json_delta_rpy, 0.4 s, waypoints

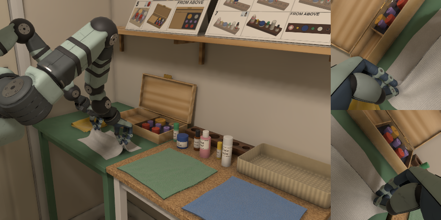R 490 -170 838, 0 0 -100, 97 -24 0, 0, tips 13 30 104, 17 41 105, 3 41 105, -11 38 102. L 545 22 837, 1 -1 -100, -96 29 -1, 0, tips 13 -29 105, 20 -40 105, 2 -39 105, -11 -38 102. Base. Camera -359 -899 1339, 81 50 -32, 53 -85 1

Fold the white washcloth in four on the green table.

{"right": {"position": {"x": -1.0, "y": 0.3, "z": 1.6}, "rotation": {"roll": 0.0, "pitch": 0.0, "yaw": 0.1}, "thumb": {"thumb_x": 1.7, "thumb_y": 15.6, "thumb_z": -5.6}, "index": {"index_x": -0.8, "index_y": -9.0, "index_z": -3.8}, "middle": {"middle_x": 0.4, "middle_y": -1.9, "middle_z": -0.7}, "ring": {"ring_x": 0.0, "ring_y": 0.7, "ring_z": 0.0}}, "left": {"position": {"x": -1.0, "y": 0.3, "z": 1.6}, "rotation": {"roll": 0.1, "pitch": 0.0, "yaw": 0.0}, "grip": 0.01, "thumb": {"thumb_x": 0.6, "thumb_y": -16.9, "thumb_z": -6.0}, "index": {"index_x": -3.0, "index_y": 9.3, "index_z": -4.0}, "middle": {"middle_x": 1.5, "middle_y": 5.3, "middle_z": -2.9}, "ring": {"ring_x": 0.0, "ring_y": -0.7, "ring_z": 0.0}}, "base": {"forward": 0.1, "left": 0.1, "turn_left": 0.0}}
